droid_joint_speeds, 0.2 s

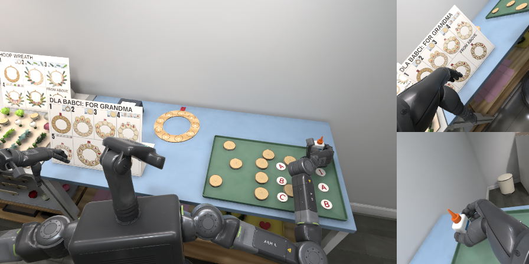R joints 140 119 -109 106 22 -54 132, 405 -755 73, 88 -28 -38, -29 -96 3, 38, tips 15 19 124, 20 72 125, 4 72 126, -13 73 121, -28 68 109. L joints 105 96 -42 130 120 -84 6, 339 308 146, 3 -3 -100, -79 61 -4, 96, tips 15 12 123, 21 -106 124, 4 -106 125, -13 -107 122, -28 -104 102. Torso joints 107. Base. Camera -246 -168 880, 70 -7 -71, -11 -99 -1

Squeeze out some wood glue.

[0.01, 0.01, -0.08, -0.01, -0.07, 0.04, 0.08, 0.76, -0.001, -0.008, 0.000, 0.000, 0.000, 0.000, 0.000, 0.000, 0.000, 0.000, 0.000, 0.000, 0.000, 0.000, 0.000, 0.00, 0.00, 0.00, 0.00, 0.00, 0.00, 0.00, 0.00, 0.000, 0.000, 0.000, 0.000, 0.000, 0.000, 0.000, 0.000, 0.000, 0.000, 0.000, 0.000, 0.000, 0.000, 0.000, 0.000, 0.000, 0.000, 0.00]
